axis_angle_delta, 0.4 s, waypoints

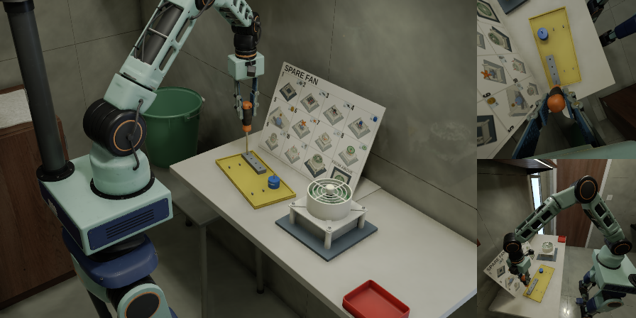R 546 186 184, 2 0 -100, -98 20 -2, 33. Base. Camera -381 -992 955, 51 67 -54, 80 -61 0

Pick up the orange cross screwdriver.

position: -0.1 -0.1 2.5; rotation: 0.00 0.00 -1.00 1.5; gripper: 0.0
base: 0.0 0.0 0.0
